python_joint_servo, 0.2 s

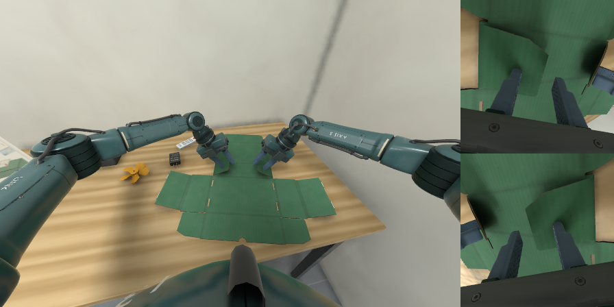R joints 83 32 -94 73 -68 62 -146, 556 -84 49, 0 52 -86, 0 -86 -52, 40. L joints 80 27 -88 72 107 -64 38, 555 51 49, -1 -52 -86, 1 -86 52, 40. Torso joints 315. Base. Head 4 40. Camera 114 6 472, 76 5 -65, 7 -100 0
right.servo_j([1.446, 0.552, -1.635, 1.276, -1.184, 1.077, -2.555])
right.gripper.move(0.040)
left.servo_j([1.392, 0.477, -1.544, 1.250, 1.866, -1.110, 0.659])
left.gripper.move(0.040)
torso.move(0.315)
base.move(0.000, 0.000, 0.000)
head.move(0.069, 0.701)

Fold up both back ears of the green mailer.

right.servo_j([1.412, 0.558, -1.616, 1.271, -1.168, 1.047, -2.590])
left.servo_j([1.359, 0.480, -1.524, 1.238, 1.883, -1.086, 0.623])
